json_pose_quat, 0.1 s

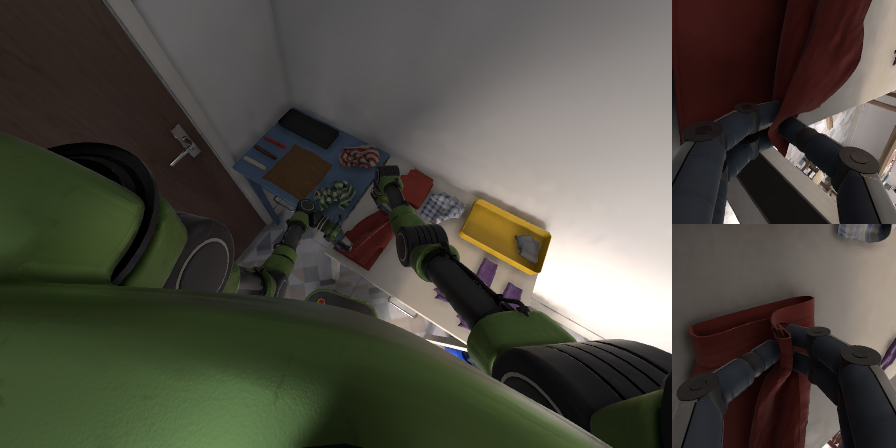R 578 -80 814, -16 -57 -81, -21 -78 59, 1, tips 0 -11 144, 12 8 147, -12 7 146. L 361 55 822, -17 -63 -76, -19 -73 65, 0, tips 0 4 144, 12 -9 146, -12 -9 146. Base. Camera 90 19 1710, 37 12 -92, 31 -95 0
{"right": {"position": [0.578, -0.080, 0.814], "rotation": [0.308, 0.942, -0.124, -0.043], "gripper": 0.001, "thumb": [0.000, -0.011, 0.144], "index": [0.012, 0.008, 0.147], "middle": [-0.012, 0.007, 0.146]}, "left": {"position": [0.361, 0.055, 0.822], "rotation": [0.346, 0.929, -0.120, -0.045], "gripper": 0.000, "thumb": [0.000, 0.004, 0.144], "index": [0.012, -0.009, 0.146], "middle": [-0.012, -0.009, 0.146]}, "base": [0.000, 0.000, 0.000]}

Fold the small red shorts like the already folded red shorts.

{"right": {"position": [0.578, -0.080, 0.810], "rotation": [0.313, 0.941, -0.125, -0.041], "gripper": 0.000, "thumb": [0.000, 0.019, 0.127], "index": [0.012, -0.018, 0.133], "middle": [-0.012, -0.017, 0.134]}, "left": {"position": [0.360, 0.056, 0.812], "rotation": [0.355, 0.926, -0.119, -0.047], "thumb": [0.000, -0.025, 0.125], "index": [0.012, 0.015, 0.134], "middle": [-0.012, 0.015, 0.134]}}
